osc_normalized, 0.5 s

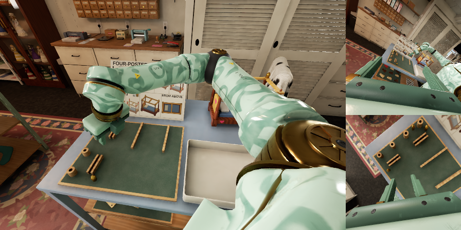R 488 -159 198, 35 6 -94, 18 -98 0, 40. L 353 405 368, 49 -86 -14, -78 -51 36, 110. Base. Head -48 40. Camera 131 -63 543, 51 -57 -64, -74 -67 0

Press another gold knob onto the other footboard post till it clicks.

[0.171, 0.500, -0.488, -0.001, 0.003, 0.271, 0.27, 0.001, 0.002, -0.001, 0.000, 0.000, 0.000, -1.00, 0.000, 0.000, 0.000, 0.000, 0.000]
